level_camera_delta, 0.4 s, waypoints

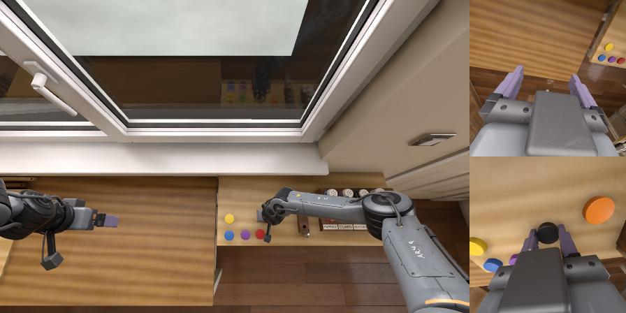R 139 974 79, 0 100 -1, 100 0 0, 42. L -388 601 39, 0 100 0, 100 0 0, 94. Base. Head 0 69. Camera 987, 0 93 36, 100 0 0

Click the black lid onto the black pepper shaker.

R503471501500500500486 B500500500
